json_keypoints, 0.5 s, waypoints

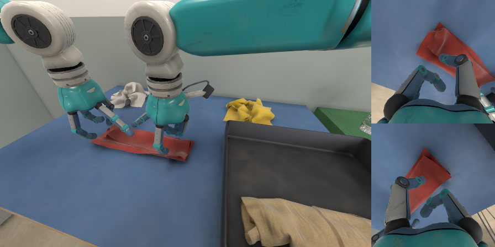R 399 99 53, 9 0 -100, -98 18 -8, 46, tips 0 -28 123, -18 0 79, 0 31 123, -101 0 103. L 403 289 57, 10 -1 -100, 98 -18 10, 36, tips 0 25 123, -18 0 83, 0 -25 123, -98 0 106. Base. Head 11 35. Camera 163 18 276, 80 16 -58, 20 -98 0
{"right": {"points": [388.7, 98.6, 172.8, 431.4, 92.6, 56.0, 366.7, 104.8, 50.4], "thumb": [0.0, -28.3, 122.9], "index": [-17.7, 0.0, 79.5], "middle": [0.0, 31.1, 122.8], "ring": [-101.5, 0.0, 103.2]}, "left": {"points": [391.4, 289.5, 176.3, 430.8, 283.6, 59.6, 375.6, 293.8, 54.1], "thumb": [0.0, 24.8, 123.4], "index": [-18.3, 0.0, 83.3], "middle": [0.0, -25.1, 123.0], "ring": [-98.2, 0.0, 106.3]}, "base": [0.0, 0.0, 0.000], "head": [0.200, 0.618]}

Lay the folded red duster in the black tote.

{"right": {"points": [388.8, 98.6, 172.7, 423.8, 94.0, 55.3, 374.5, 103.3, 51.0], "thumb": [0.0, -21.3, 122.9], "index": [-17.8, 0.0, 79.2], "middle": [0.0, 22.0, 122.8], "ring": [-101.4, 0.0, 102.9]}, "left": {"thumb": [0.0, 24.6, 123.6], "index": [-16.9, 0.0, 79.2], "middle": [0.0, -24.9, 123.1], "ring": [-98.1, 0.0, 106.7]}, "head": [0.199, 0.619]}
